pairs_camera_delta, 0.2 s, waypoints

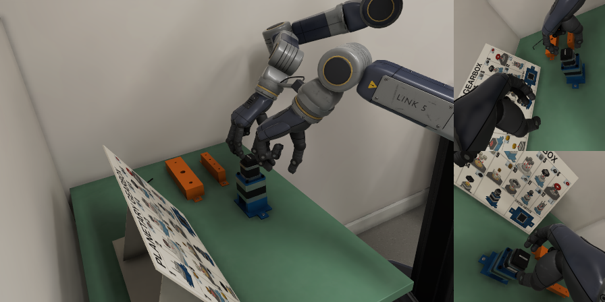R 62 -6 915, 9 87 48, -91 27 -32, 46, tips 15 18 124, 25 78 126, 6 79 126, -10 40 66, -21 39 60. L 107 27 715, 9 88 47, 87 16 -46, 30, tips 15 -24 124, 24 -70 125, 6 -69 125, -10 -40 66, -21 -40 60. Base. Camera 607, -9 -88 -47

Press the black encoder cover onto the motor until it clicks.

R: position x=-10 y=+8 z=-2 rotation rx=+0.0 ry=+0.0 rz=-0.1 grip=-2 thumb thumb_x=+0 thumb_y=-1 thumb_z=-1 index index_x=-1 index_y=-1 index_z=+0 middle middle_x=+0 middle_y=-3 middle_z=-1 ring ring_x=+0 ring_y=+0 ring_z=+0 little little_x=+0 little_y=+0 little_z=+0 | L: position x=+0 y=+0 z=+0 grip=+1 thumb thumb_x=+0 thumb_y=+1 thumb_z=-1 index index_x=+0 index_y=+0 index_z=+0 middle middle_x=+0 middle_y=+0 middle_z=+0 little little_x=-1 little_y=+0 little_z=-1 | base forward=+0 left=+0 turn_left=+0.0
